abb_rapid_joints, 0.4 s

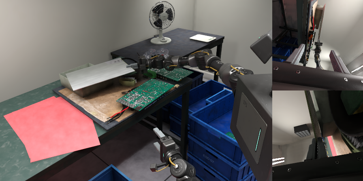R joints 69 81 -88 56 17 29 6, 613 -773 125, 99 8 -9, -9 -1 -100, 3. L joints 50 22 -80 120 7 -27 -40, 464 -123 66, 42 -91 0, 0 0 100, 70. Torso joints 518. Camera 497 721 772, 4 -87 -48, -100 -2 -6
T_ROB_R: MoveAbsJ [68.8,81.5,-88.5,56.0,16.6,29.4,6.5], vmax, fine, tool0;
T_ROB_R: g_MoveTo 3.2;
T_ROB_L: MoveAbsJ [49.7,21.8,-80.1,119.5,6.7,-26.7,-40.3], vmax, fine, tool0;
T_ROB_L: g_MoveTo 70.5;
Set_torso [517.9];

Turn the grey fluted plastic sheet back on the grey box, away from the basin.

T_ROB_R: MoveAbsJ [71.3,85.3,-87.9,72.3,11.9,9.2,2.7], vmax, fine, tool0;
T_ROB_R: g_MoveTo 1.3;
